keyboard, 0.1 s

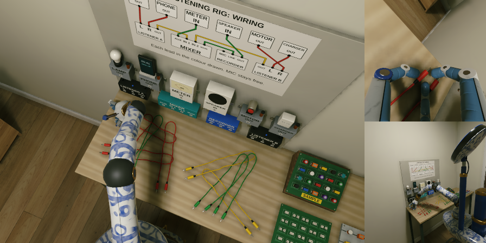R -277 1268 562, -46 83 33, 17 -28 94, 26, tips 0 -21 133, 18 11 133, -18 10 133. Base. Camera 1282, 1 93 38, 100 -1 0

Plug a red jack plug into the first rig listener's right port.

> a1 f3 q1 x7 thumb 0 4 0 index -2 -1 0 middle 2 -1 0
